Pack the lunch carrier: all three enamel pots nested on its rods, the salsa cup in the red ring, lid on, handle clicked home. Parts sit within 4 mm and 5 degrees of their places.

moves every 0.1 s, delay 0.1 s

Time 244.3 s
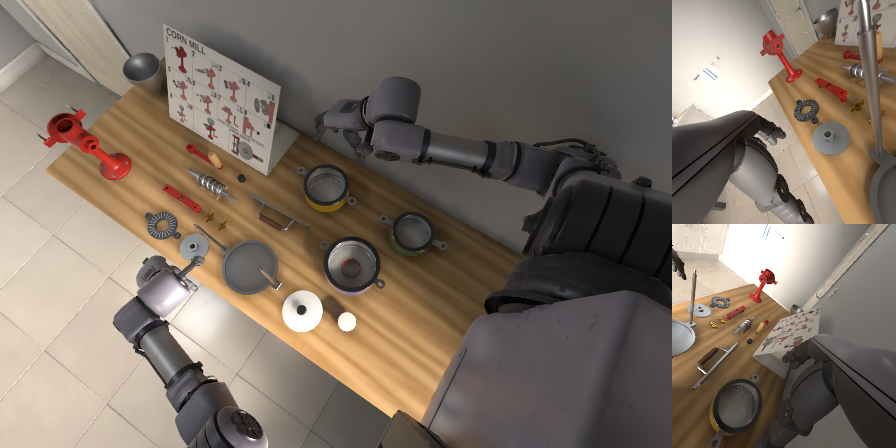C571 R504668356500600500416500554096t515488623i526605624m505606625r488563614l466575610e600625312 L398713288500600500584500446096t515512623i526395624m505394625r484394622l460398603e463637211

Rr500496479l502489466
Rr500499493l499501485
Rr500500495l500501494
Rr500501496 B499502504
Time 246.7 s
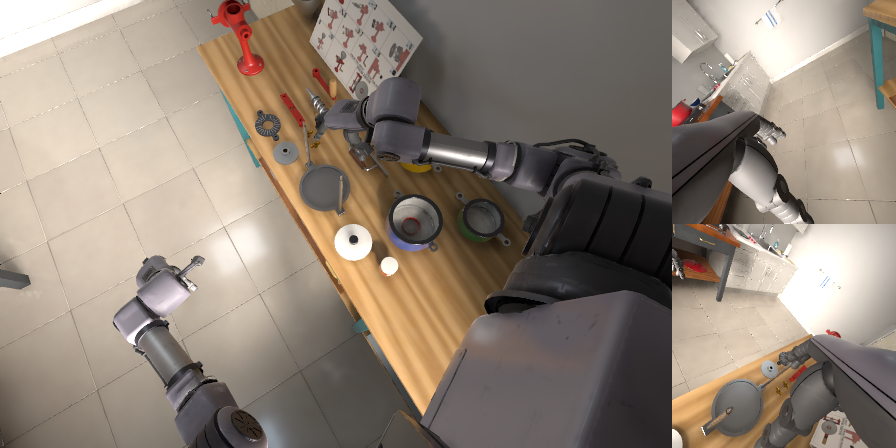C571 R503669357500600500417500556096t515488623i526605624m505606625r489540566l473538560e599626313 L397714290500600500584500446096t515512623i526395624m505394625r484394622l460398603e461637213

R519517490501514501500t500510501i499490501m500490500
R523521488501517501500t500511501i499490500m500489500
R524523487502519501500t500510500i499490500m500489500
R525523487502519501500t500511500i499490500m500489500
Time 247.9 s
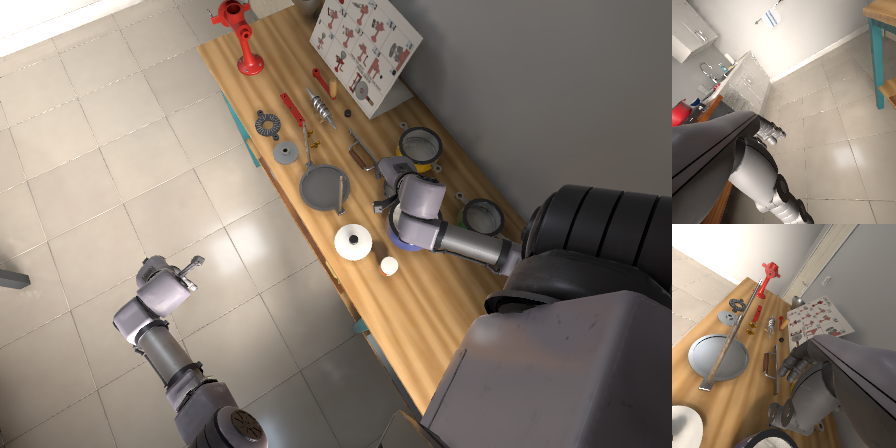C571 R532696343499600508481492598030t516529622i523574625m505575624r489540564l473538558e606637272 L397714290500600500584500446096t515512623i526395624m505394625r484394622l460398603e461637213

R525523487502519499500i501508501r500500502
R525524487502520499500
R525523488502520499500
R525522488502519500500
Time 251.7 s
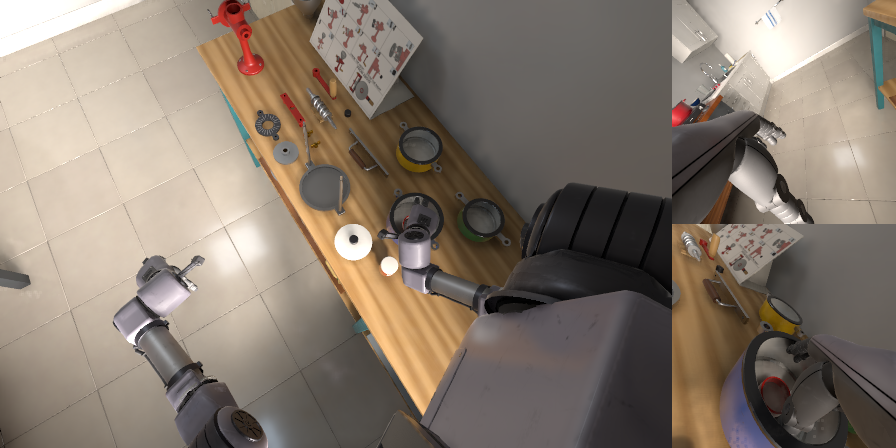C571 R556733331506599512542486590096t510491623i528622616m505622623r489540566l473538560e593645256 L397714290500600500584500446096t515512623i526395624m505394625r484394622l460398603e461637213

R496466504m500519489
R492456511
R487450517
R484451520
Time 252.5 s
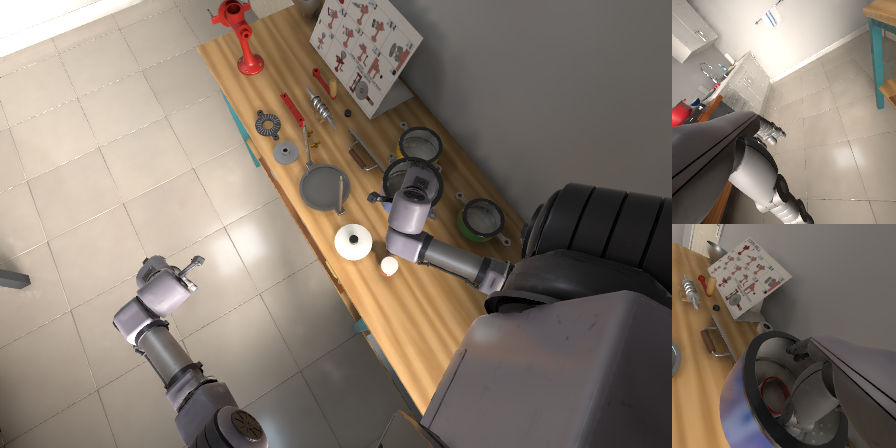C571 R546699343506599512542487590096t510491623i528622617m505624623r489540566l473538560e598643264 L397714290500600500584500446096t515512623i526395624m505394625r484394622l460398603e461637213

R476457527499499499500
R474458526
R469459525
R465463523500500500500
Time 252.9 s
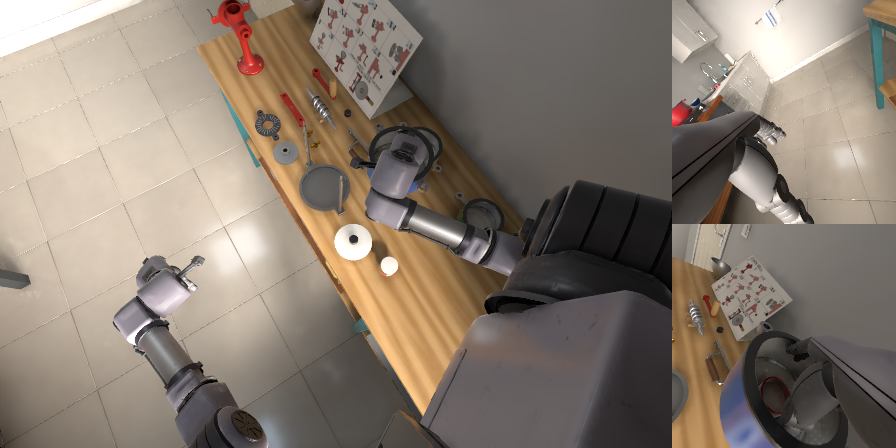C571 R535681354506599511541487591096t509491623i528622617m505624623r489540566l473538560e592645278 L397714290500600500584500446096t515512623i526395624m505394625r484394622l460398603e461637213

R459467520
R454474516
R450482511499499500500
R448491506
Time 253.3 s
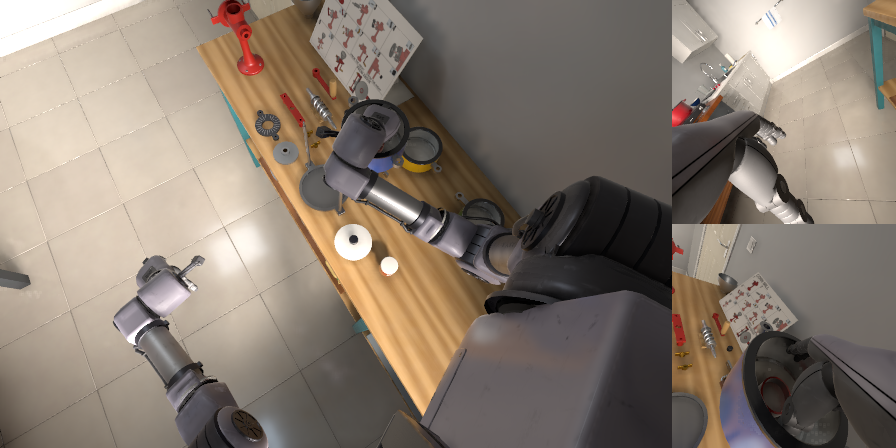C571 R515668362506599510540488591096t510491623i528622617m505624623r489540566l473538560e563651287 L397714290500600500584500446096t515512623i526395624m505394625r484394622l460398603e461637213

R447497503
R446502501
R454505501500499500500
R468509500
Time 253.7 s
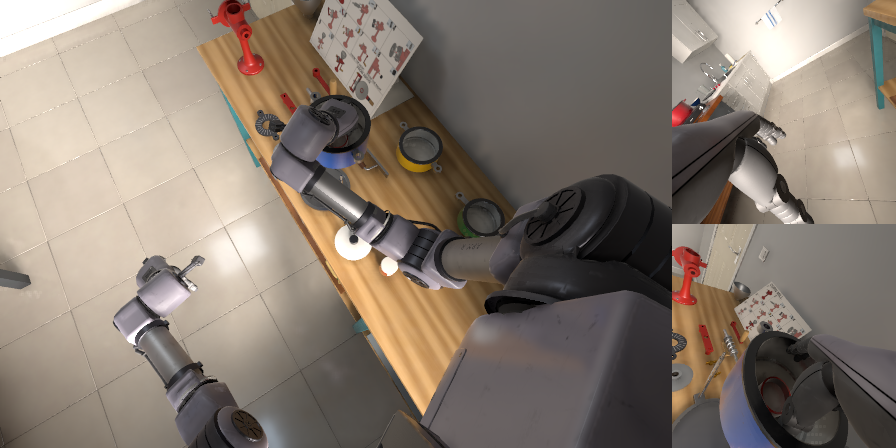C571 R496668363506599510540489591096t510491623i528622617m505624623r489540566l473538560e543651285 L397714290500600500584500446096t515512623i526395624m505394625r484394622l460398603e461637213

R482509500
hold
hold
hold
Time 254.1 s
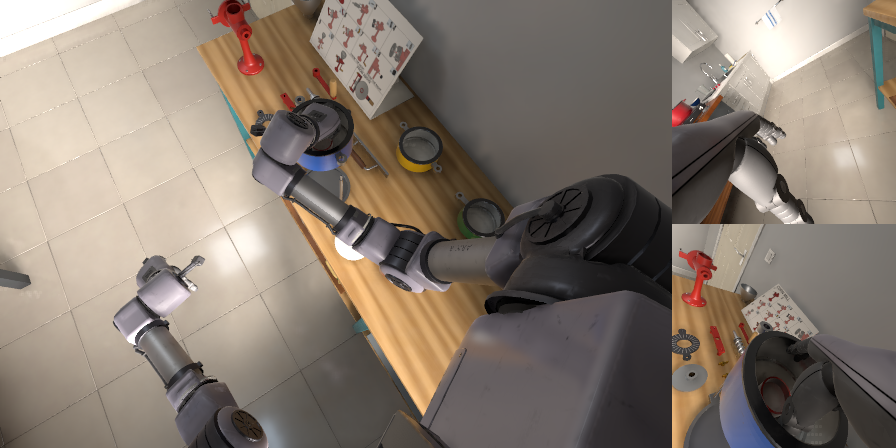C571 R489671363506599510539489591096t510491623i528622617m505624623r489540566l473538560e534650284 L397714290500600500584500446096t515512623i526395624m505394625r484394622l460398603e461637213

R500500500
R500501500
R500509501500500501500
R500519502
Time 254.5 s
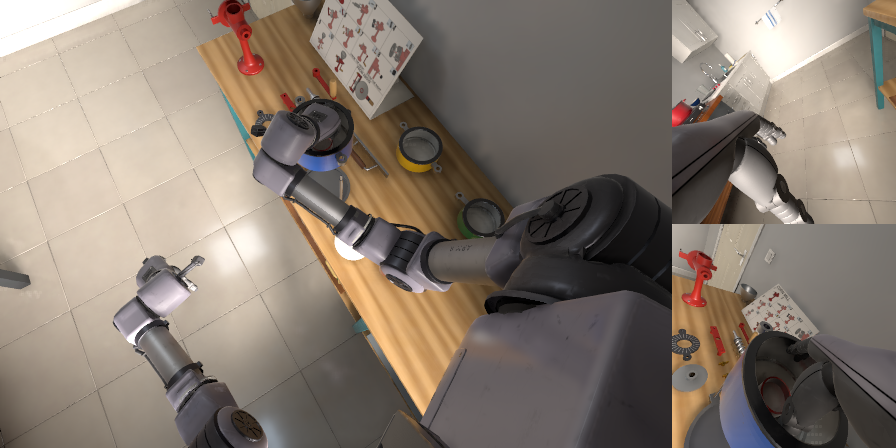C571 R489672363505599510539489591096t510491623i528622617m505624623r489540566l473538560e535650283 L397714290500600500584500446096t515512623i526395624m505394625r484394622l460398603e461637213

R500528502500500501500
R500532501
R500533501
R500530500
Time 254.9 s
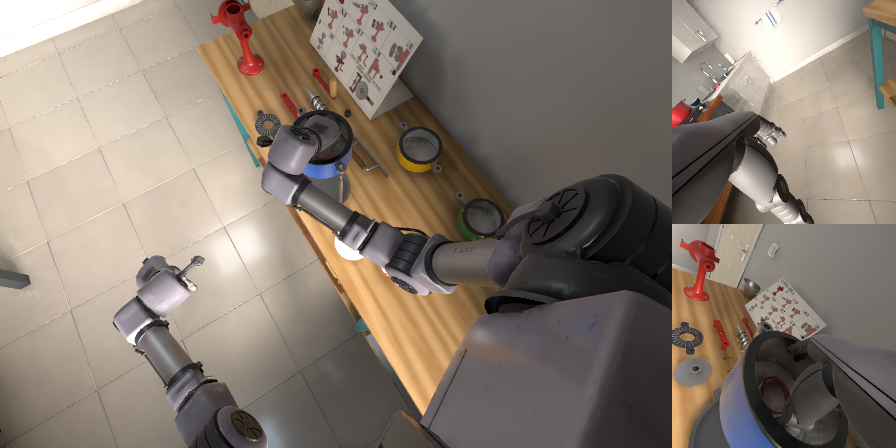C571 R489685364505599509539489591096t509491623i528622617m505624623r489540566l473538560e537651282 L397714290500600500584500446096t515512623i526395624m505394625r484394622l460398603e461637213

R500523500
R500517500
R500509500
hold
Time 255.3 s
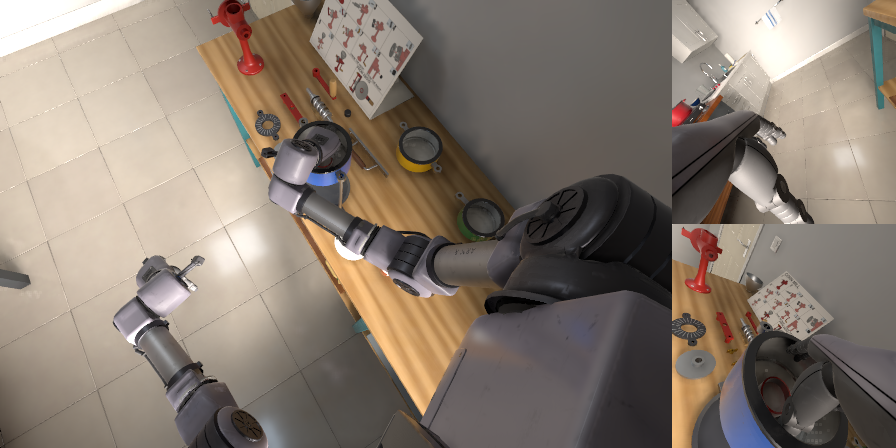C571 R489693364504599510539489591096t510491623i528622617m505624623r489540566l473538560e538651282 L397714290500600500584500446096t515512623i526395624m505394625r484394622l460398603e461637213

hold
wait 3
R500501500500501499500
R500505500
R499510500
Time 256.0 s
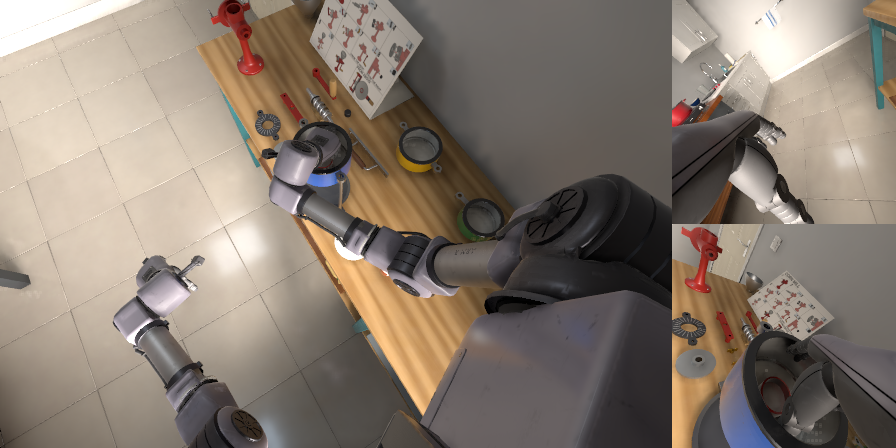C571 R489693364505599510540489591096t509491623i528622616m505624623r489540566l473538560e538651282 L397714290500600500584500446096t515512623i526395624m505394625r484394622l460398603e461637213

R500519500
R500527500
R500537500
R500542500
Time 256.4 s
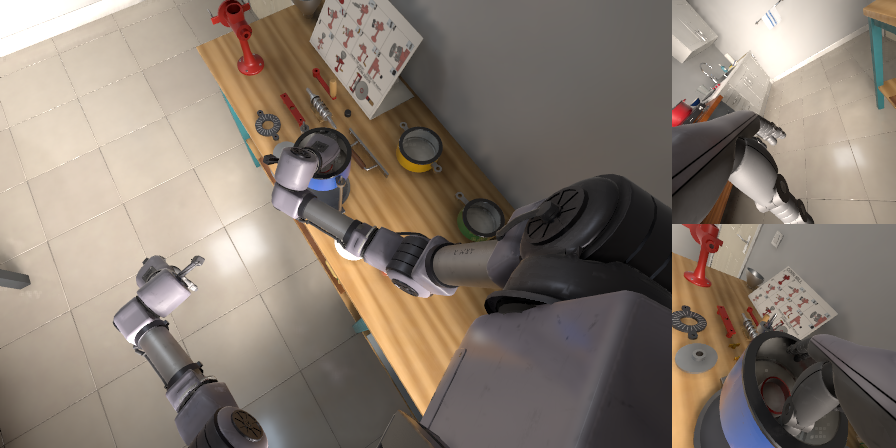C571 R489701364505599509540489591096t510491623i528622616m505624623r489540566l473538560e537651282 L397714290500600500584500446096t515512623i526395624m505394625r484394622l460398603e461637213

R500545500
R500543500
R499540500
R500536500
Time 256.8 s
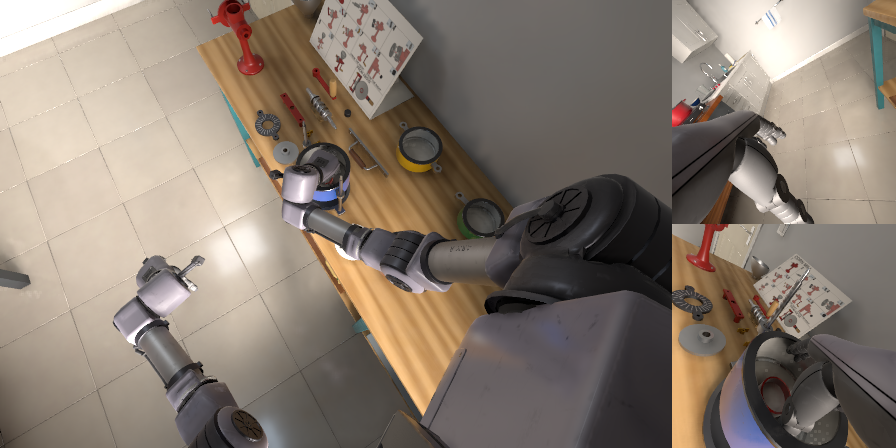C571 R489722364506599509540489591096t510491623i528622616m505624623r489540566l473538560e532649285 L397714290500600500584500446096t515512623i526395624m505394625r484394622l460398603e461637213

R500527500
R500517500
R499507501
R500502501
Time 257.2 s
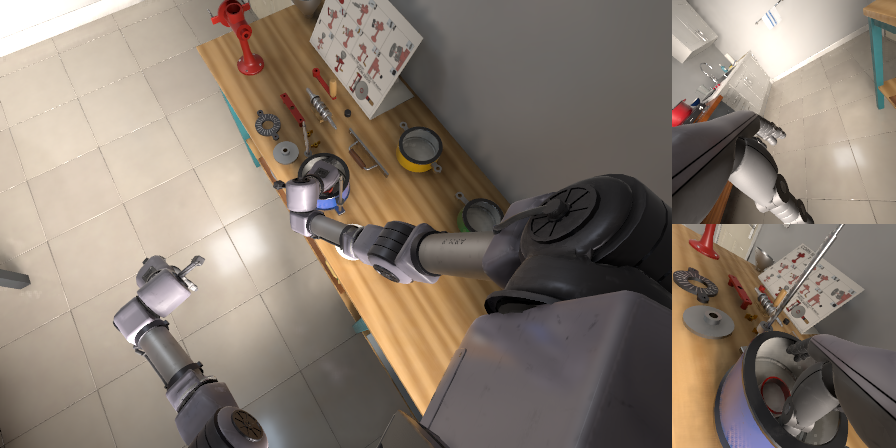C571 R489732364505599509540489591096t510491623i528622616m505624623r489540566l473538560e528647288 L397714290500600500584500446096t515512623i526395624m505394625r484394622l460398603e461637213

hold
hold
R502499500t505502501i499494503m500486501
R503499501t505506501i498479509m500477502
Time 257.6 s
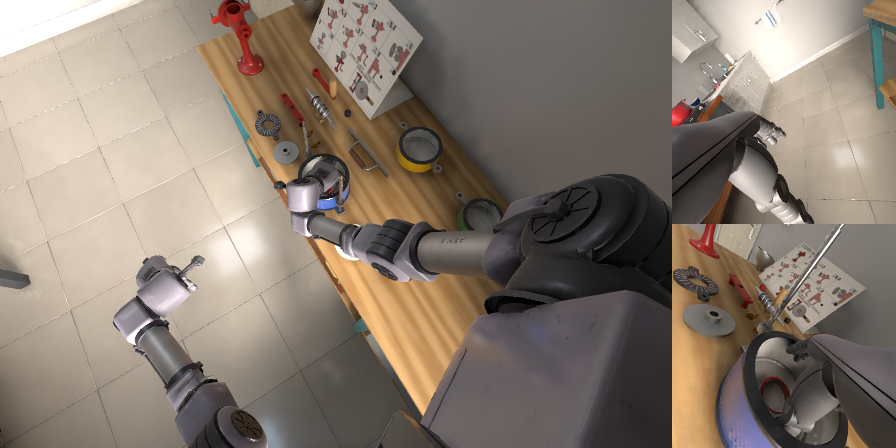C571 R489733364505599509540489591096t510491623i528622616m505624623r489540566l473538560e528647288 L397714290500600500584500446096t515512623i526395624m505394625r484394622l460398603e461637213

R503500501t505510501i498476508m500476501
Rt502512501i498482504m500483501
Ri499490500m500489500
Ri499492499m500491500
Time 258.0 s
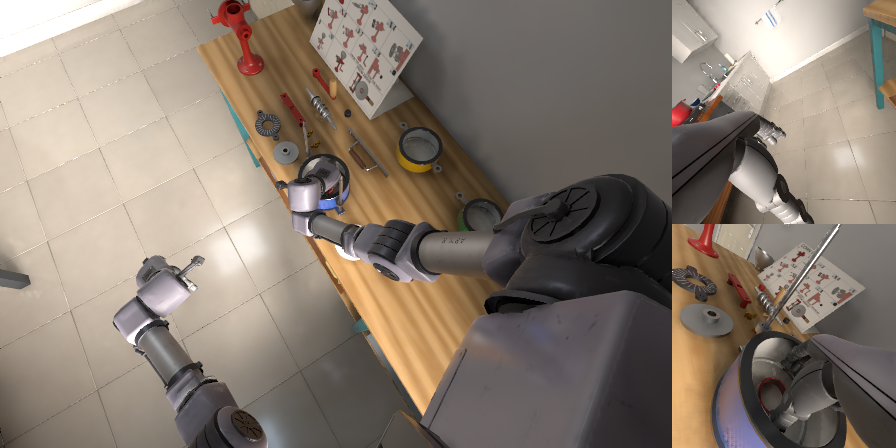C571 R490733364505599510540489591084t515499624i525597626m505598625r489540566l473538560e529647288 L397714290500600500584500446096t515512623i526395624m505394625r484394622l460398603e461637213

Ri499491499m500490500
Rt500500498i499490500m500489500
Rt500504499i499495500m500495500
Rt500508499i500495500m500495500
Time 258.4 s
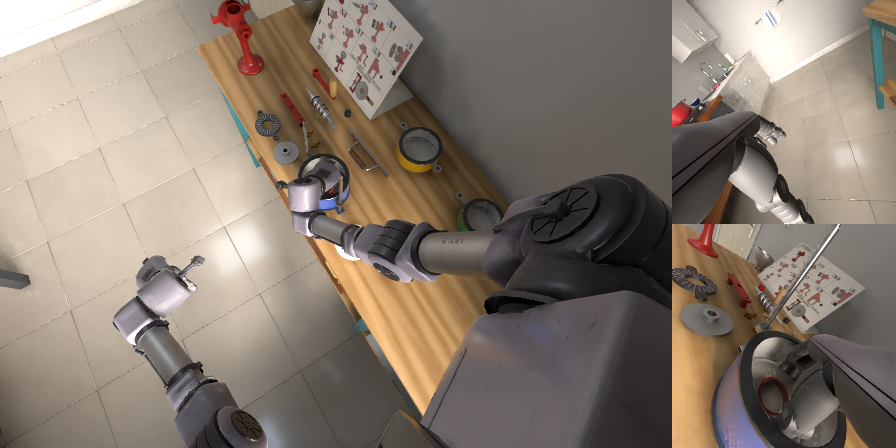C571 R490733364505599510540489591067t515504625i524585625m505586625r489540566l473538560e529647288 L397714290500600500584500446096t515512623i526395624m505394625r484394622l460398603e461637213

Rt500507500i500495500m500496500
R500498500t501526497i499485498m500485497r500500497l500500498
R500487500t500501500i500499500m500499500r500501500l500500499
R500473500t500498500r500500501l500500501
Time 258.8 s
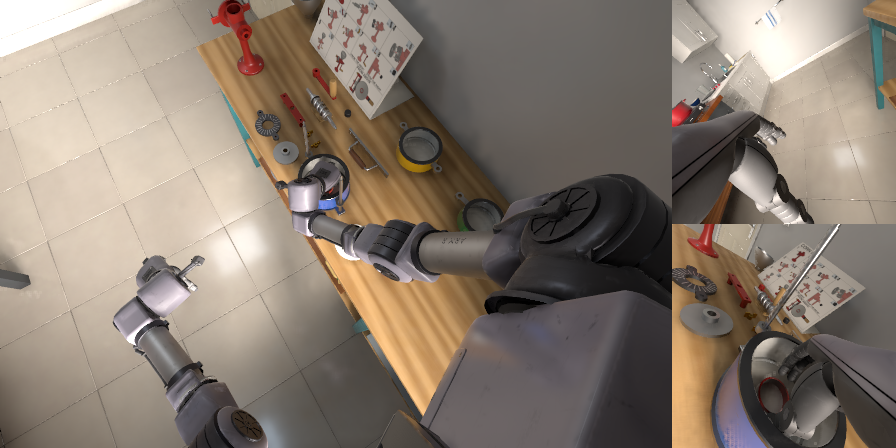C571 R490732364505599510540489591046t515516624i523577625m505577624r489540566l473538559e529647288 L397714290500600500584500446096t515512623i526395624m505394625r484394622l460398603e461637213

R500458500l500500501
R500448500
R500444500i500501500
R501443500
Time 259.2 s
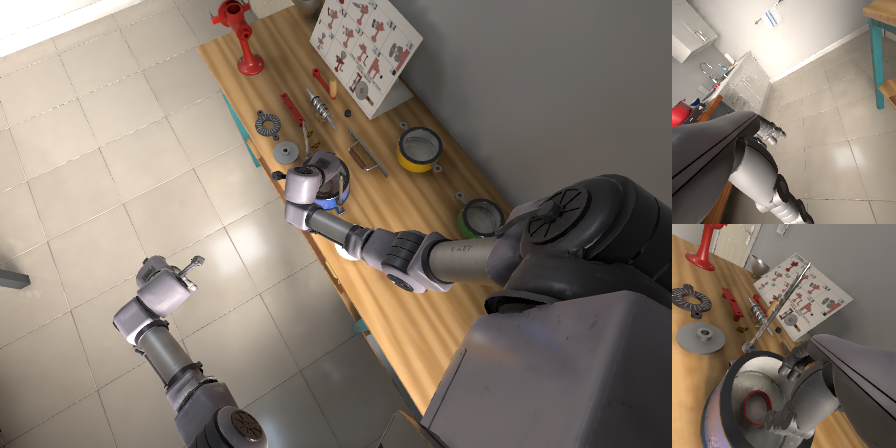C571 R490716364505599510540489591051t515514624i523579625m505580625r489540566l473538560e536650283 L397714290500600500584500446096t515512623i526395624m505394625r484394622l460398603e461637213

R504443499
R507444497
R512447493
R517450490499498500500
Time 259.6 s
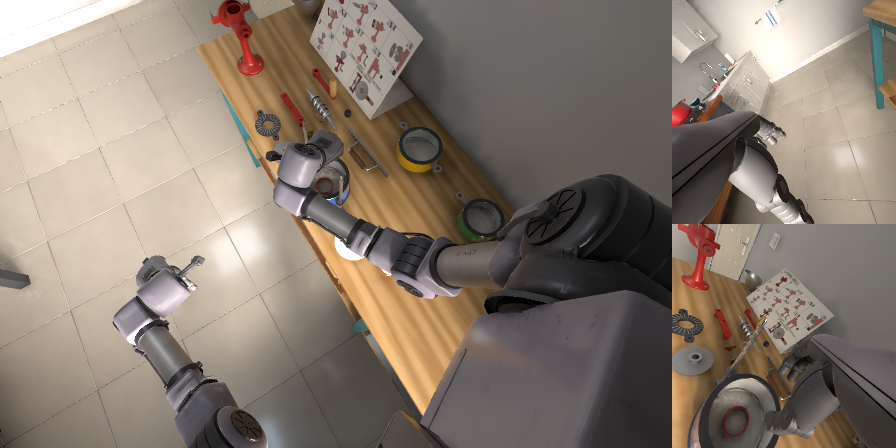C571 R492689363505599510540489591051t515514624i523580625m505580625r489540566l473538559e541652281 L397714290500600500584500446096t515512623i526395624m505394625r484394622l460398603e461637213

R519464490499491500500
R519476490499484500500
R520486489499481499500
R522489488499480499500
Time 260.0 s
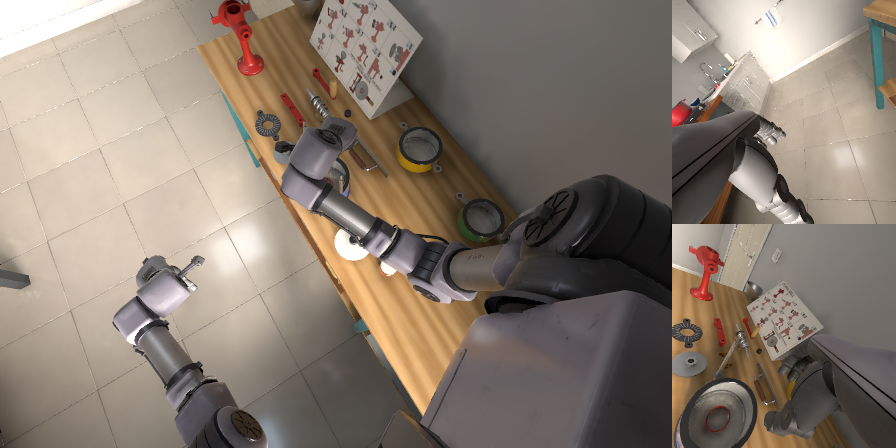C571 R498676359503600509529490595051t515514624i523580625m505580625r489540566l473538559e549653279 L397714290500600500584500446096t515512623i526395624m505394625r484394622l460398603e461637213

R525493487498481500500
R528496484498480500500
R528501482499481500500
R527506480499481501500
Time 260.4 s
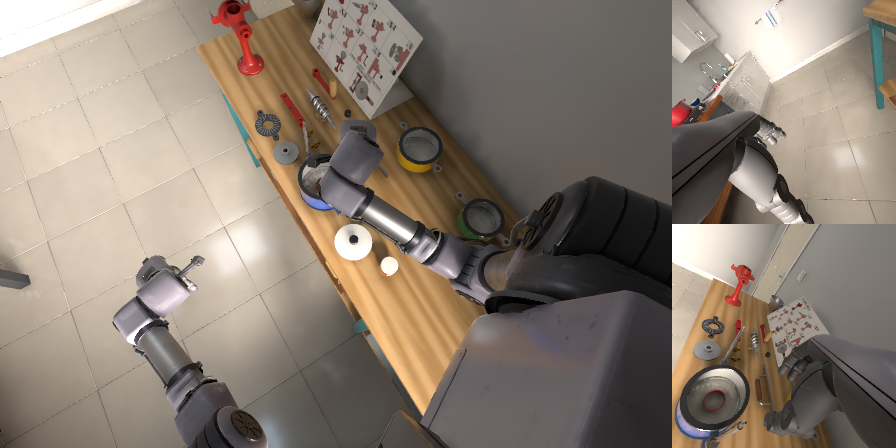C571 R509673353501600508500492600051t515514624i523580625m505580625r489540566l473538559e570652277 L397714290500600500584500446096t515512623i526395624m505394625r484394622l460398603e461637213

R526510479498481501500
R524513477498480500500
R522517474498480500500
R519521473498480500500
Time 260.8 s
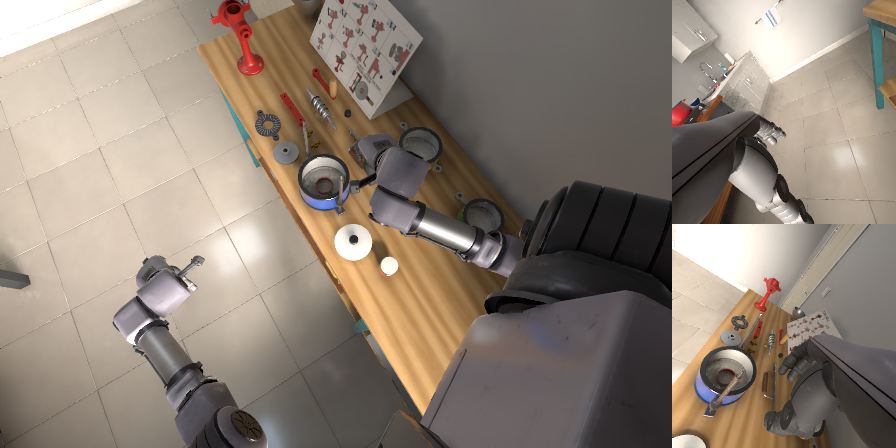C571 R520676344499600506472494596051t515514624i523580625m505580625r489540566l473538559e597643276 L397714290500600500584500446096t515512623i526395624m505394625r484394622l460398603e461637213

R517523473499481500500
R517526471499481500500
R515529470499481500500
R514531470499480499500
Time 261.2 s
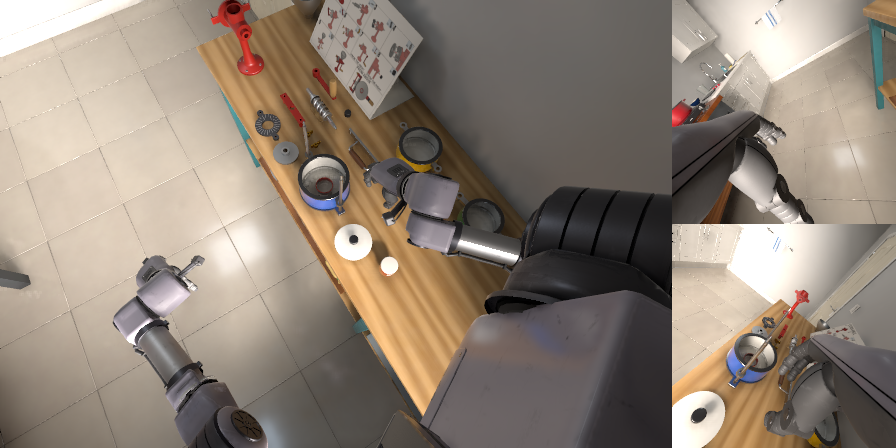C571 R527686332498600504446495584051t515514624i523580625m505580625r489540566l473538559e613632271 L397714290500600500584500446096t515512623i526395624m505394625r484394622l460398603e461637213

R512533468499480499500
R511535467498480500500
R510537467498481500500
R510538467499481499500
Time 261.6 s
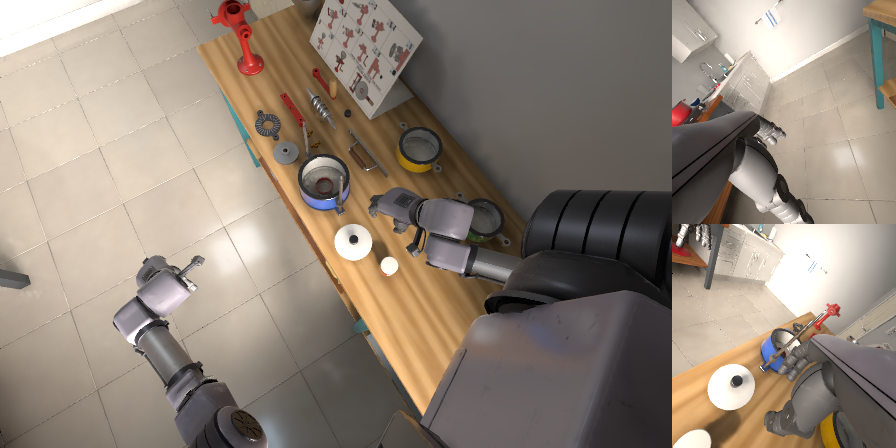C571 R532700319498600502424497565051t515514624i523580625m505580625r489540566l473538559e617628260 L397714290500600500584500446096t515512623i526395624m505394625r484394622l460398603e461637213

R508539466499481499500
R508539466498481499500
R506530474499485500500
R504522481499488500500
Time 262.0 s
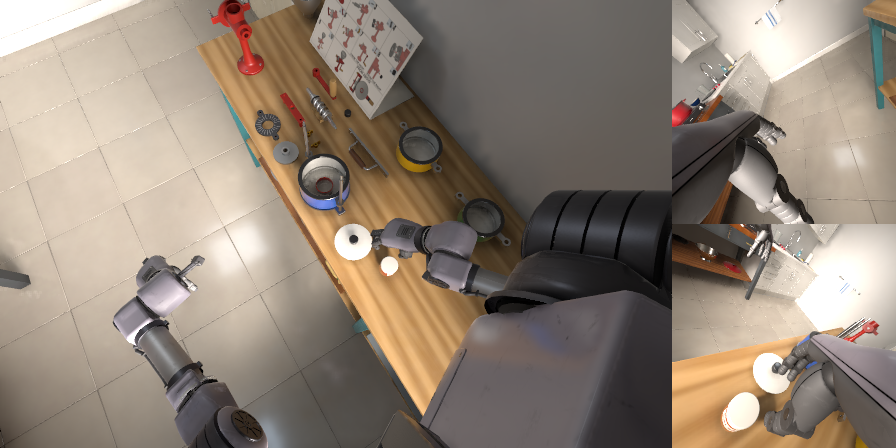C571 R536716305499600501409499542051t515514624i523580625m505580625r489540566l473538559e614629251 L397714290500600500584500446096t515512623i526395624m505394625r484394622l460398603e461637213

R502513489
hold
hold
hold
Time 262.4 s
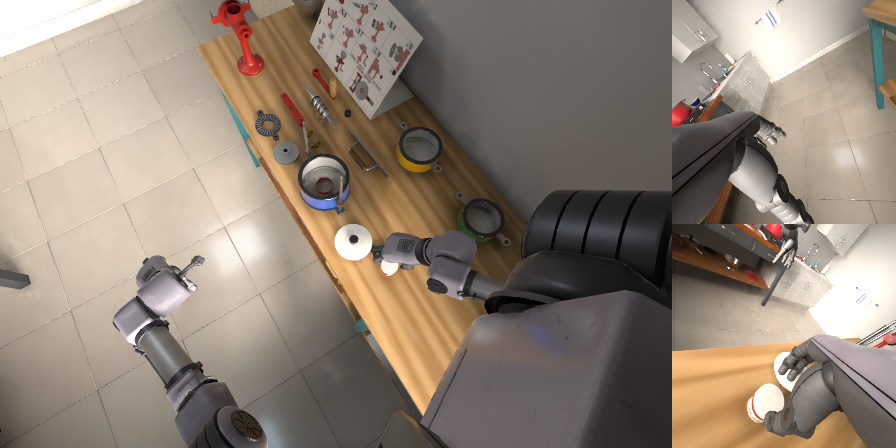C571 R537722299499600500405499532051t515514624i523580625m505580625r489540566l473538559e613630249 L397714290500600500584500446096t515512623i526395624m505394625r484394622l460398603e461637213

hold
R500511500500499499500t500498500i500502500m500502500
R500522501t500495500i500505500m500505500
R499526501t500494500i501506500m500506500
R500523500
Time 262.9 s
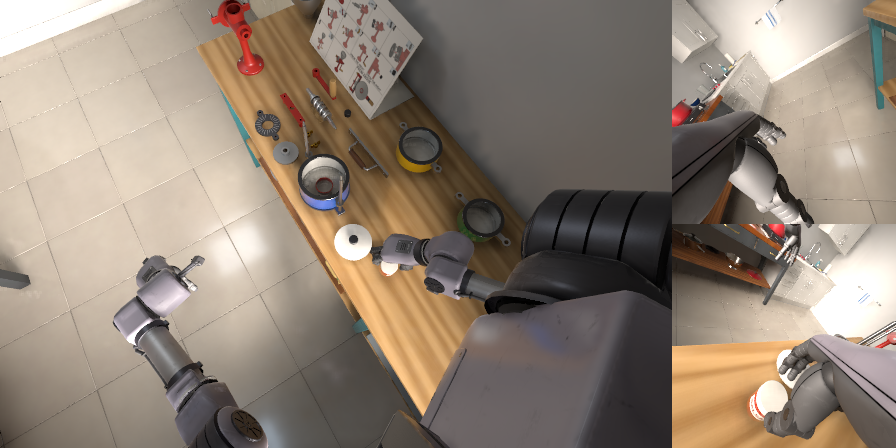C571 R537726299500600500405500531055t515512624i524582625m505582625r489540566l473538559e610632250 L397714290500600500584500446096t515512623i526395624m505394625r484394622l460398603e461637213

R500514500
R500506500
hold
hold
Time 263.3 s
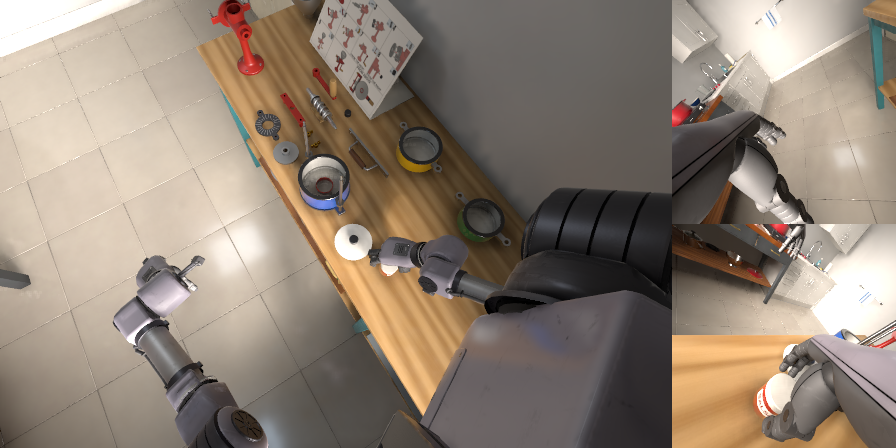C571 R537733300500600500405500531063t515508624i524586625m505586625r489540566l473538559e607635250 L397714290500600500584500446096t515512623i526395624m505394625r484394622l460398603e461637213

R500500500t500503500i500497500m500498500
R500501500t500507500i499494500m500495500
R500502500
Rt500505500i499495500m500495500
Rt500504500i500495500m500495500
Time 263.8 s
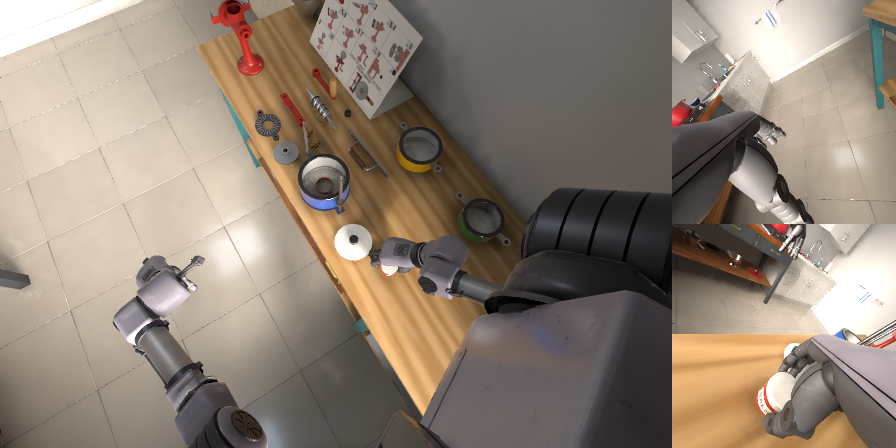C571 R537733300500600500405500532054t515513624i524581625m505582625r489540566l473538559e607635250 L397714290500600500584500446096t515512623i526395624m505394625r484394622l460398603e461637213

Rt500504500i500495500m500495500
Ri500495500m500495500
Rt500504500i500496500m500495500
Rt500499500i500499500m500495500
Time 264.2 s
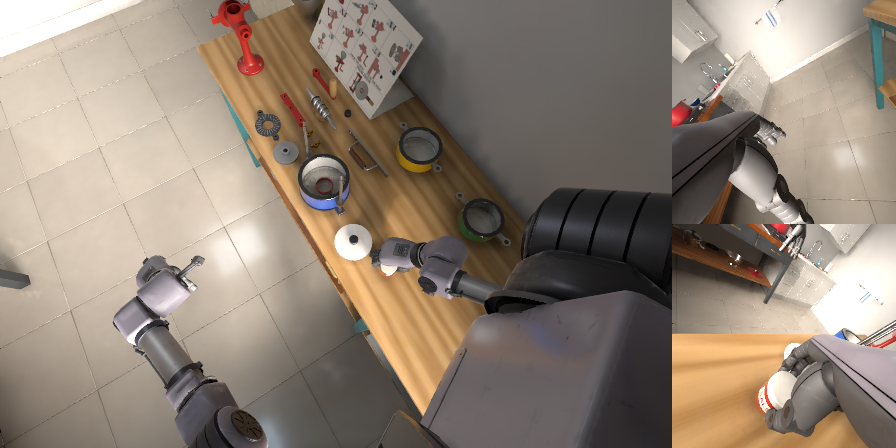C571 R537734300500600500405500532044t515517624i523576625m505576625r489540566l473538559e607635250 L397714290500600500584500446096t515512623i526395624m505394625r484394622l460398603e461637213

Rm500501500
Rt500508499i500497500m500498499r500500499l500500499
R500498500t501518497i499493499m500494498r500500497l500500497
R500487501t501523495i499490498m500490497
R500474504t502520496i499489498r500500497
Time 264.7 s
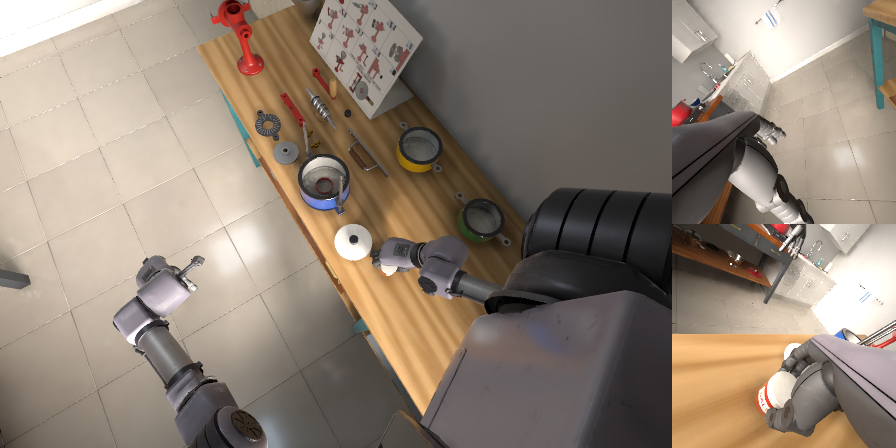C571 R537733300500600500405500532041t515519624i523574625m505575625r489540565l473538558e607635250 L397714290500600500584500446096t515512623i526395624m505394625r484394622l460398603e461637213

R502467515t502520496i499487498m500488497r500500497l500500498
R504466529r500500497l500500498
R506469543500497500500r500500497l500500498
R507476549500494500500t502522495i499489497r500500497l500500498
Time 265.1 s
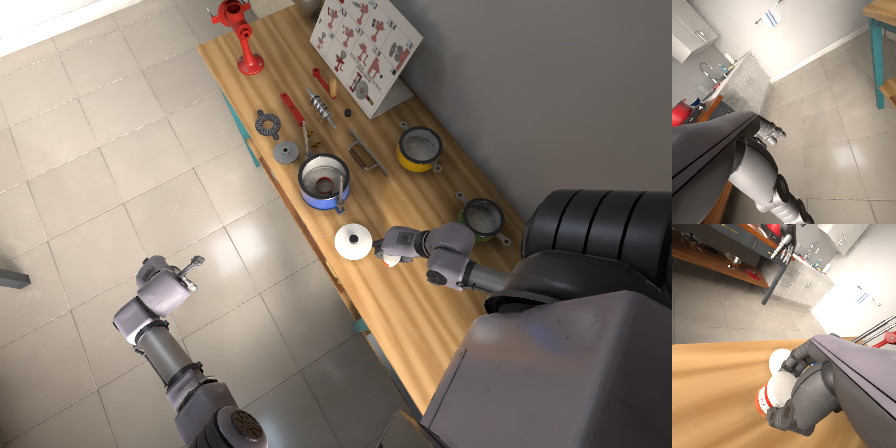C571 R538721306500600500405500532040t515519624i523573625m505574625r489540561l473538555e615630257 L397714289500600500584500446096t515512623i526395624m505394625r484394622l460398603e461637213

R506482553500494500500
R505485555500494500500r500501497l500501498
R502486556500494500500
R497486555501494500500
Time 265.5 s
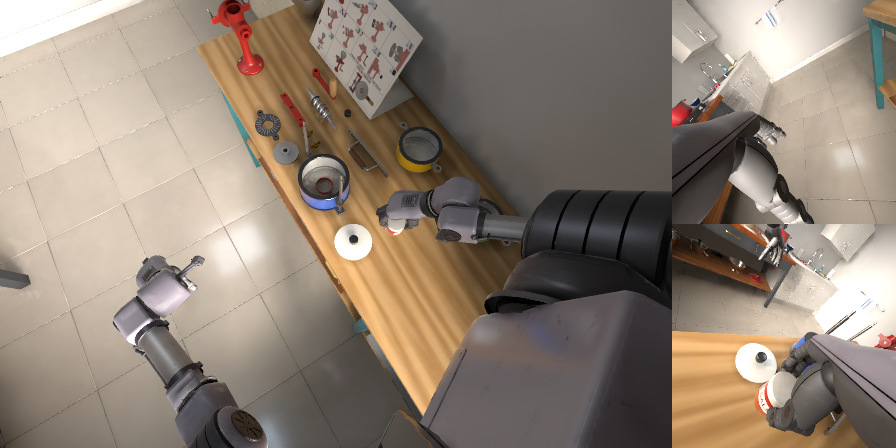C571 R541712330500600499403500522040t515519624i523573625m505573625r488541557l473538553e621617294 L397714290500600500584500446096t515512623i526395624m505394625r484394622l460398603e461637213

R488485552501494500500i499489498r500501499l500501499
R478485547500494500500
R466485541500494500500
R457485533500494500500r500501499l500501499
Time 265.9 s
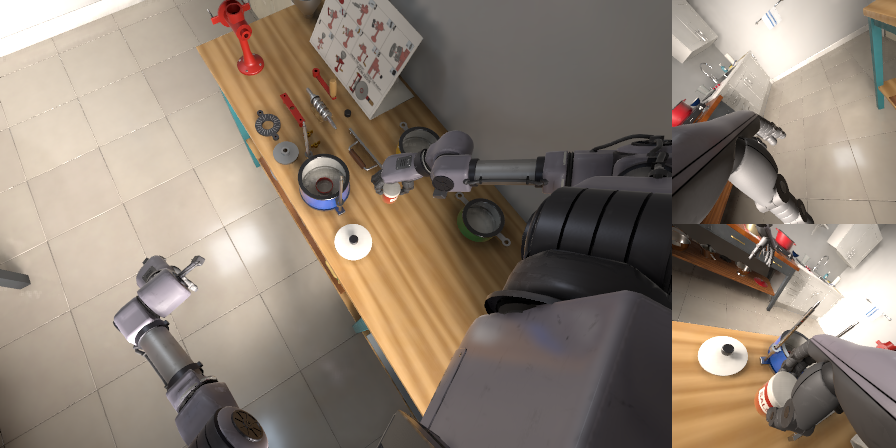C571 R536707349500600500401500515040t515519624i523573625m505573625r488542556l472539552e616612309 L397714290500600500584500446096t515512623i526395624m505394625r484394622l460398603e461637213

R452487522500494500500
R448487517500494500500
R446490514501494500500
R447493512501494500500
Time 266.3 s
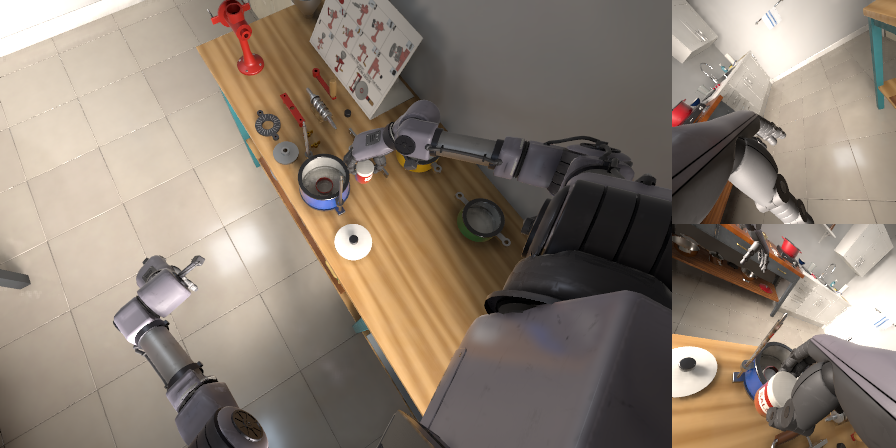C571 R517701360500600500400500506040t515519624i523573625m505573625r488543555l472540551e600626313 L397714290500600500584500446096t515512623i526395624m505394625r484394622l460398603e461637213

R447500511500495500500
R453508510500497500500
R467519506
R483529502
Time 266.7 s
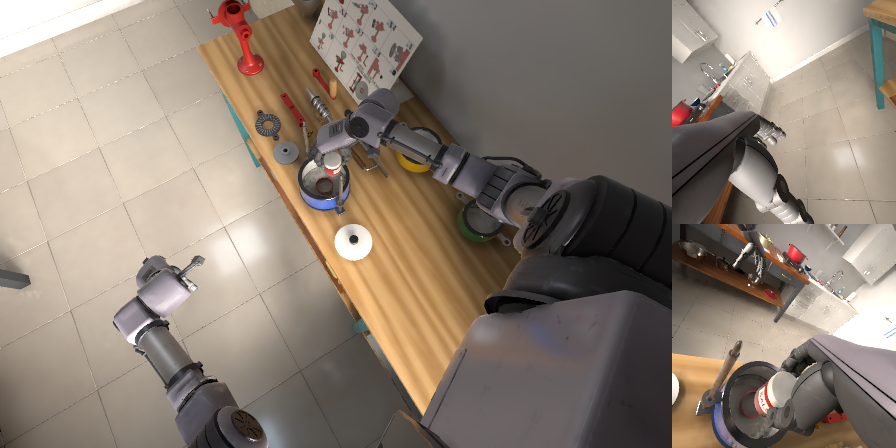C571 R493702365500600500400500498040t515519624i523573625m505573625r488543555l472540551e570641310 L397714290500600500584500446096t515512623i526395624m505394625r484394622l460398603e461637213

R495534500
R499536500501500500500
R500532501
R501526501
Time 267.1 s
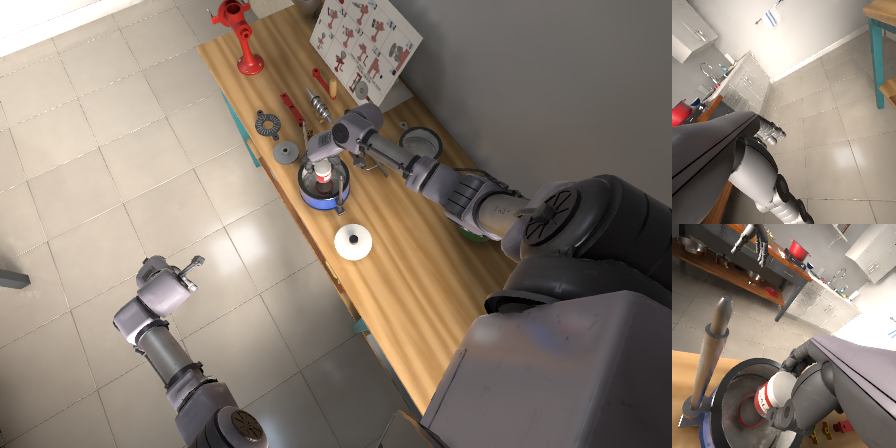C571 R490715365500600500400500498040t515519624i523573625m505573625r488543555l472540551e563643308 L397714290500600500584500446096t515512623i526395624m505394625r484394622l460398603e461637213

R501516500
R500505500
hold
hold
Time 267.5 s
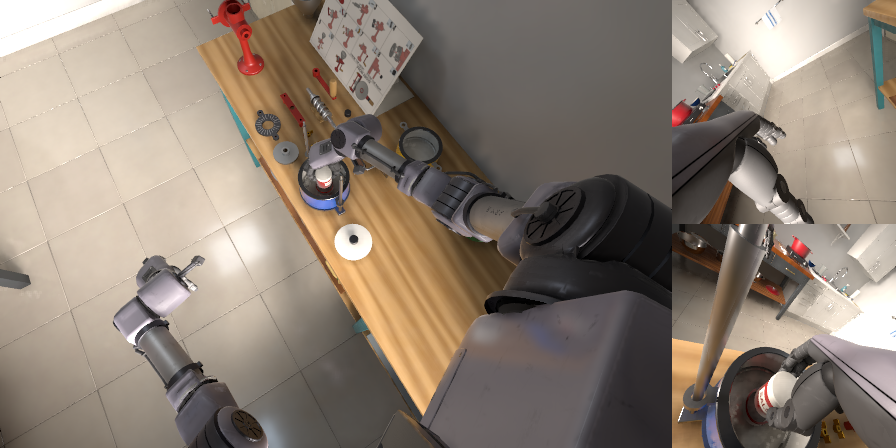C571 R491722365500600500400500498040t515519624i523573625m505573625r488543555l472540551e559644308 L397714290500600500584500446096t515512623i526395624m505394625r484394622l460398603e461637213

hold
hold
R500507500499500500500
R501515500
R500517500t503522495m500490497
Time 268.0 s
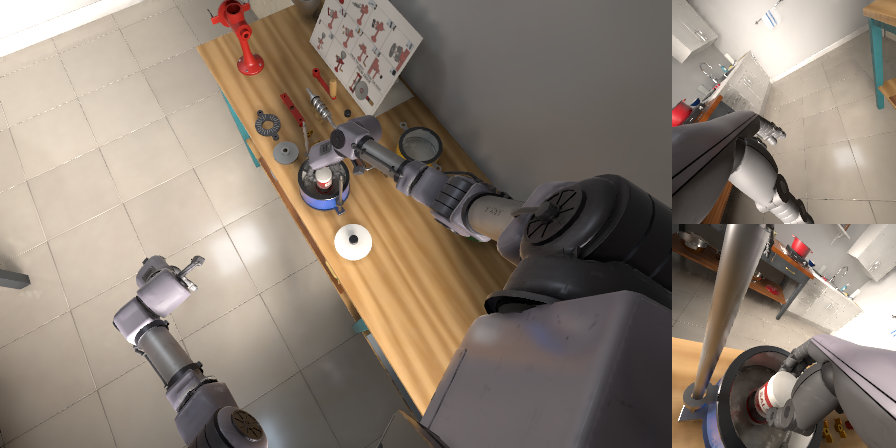C571 R491725365500600499400500498040t515519624i523573625m505573625r488543555l472540551e557644308 L397714290500600500584500446096t515512623i526395624m505394625r484394622l460398603e461637213

R500515500
R500513500
R500510500
R500506500
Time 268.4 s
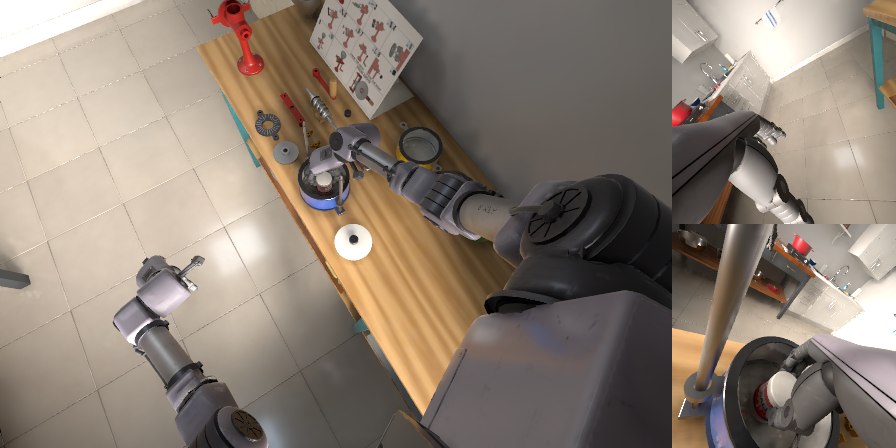C571 R491730365500600499400500498040t515519624i523573625m505573625r488543555l472540551e553643309 L397714290500600500584500446096t515512623i526395624m505394625r484394622l460398603e461637213

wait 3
R500501500t502516497i499492498m500492498
Rt501506499i500497499m500497499
Rt500499500i500501500m500501500
hold
Ri500501500m500501500
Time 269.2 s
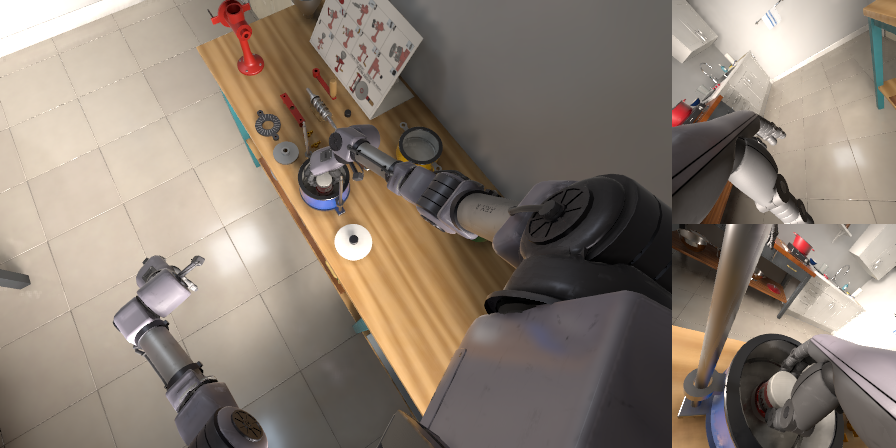C571 R491731365500600500400500498043t516517624i523575625m505575625r488543555l472540551e552643309 L397714290500600500584500446096t515512623i526395624m505394625r484394622l460398603e461637213

Rt500499500i500501500m500501500
R500501500t500497500i500503500m500503500
R500498500t500493500i501507500m500507500r500499503l500499502
R500486500i501507500m500508500r500499505l501498505
R501472500t499496500m500505500r500499506l501498506
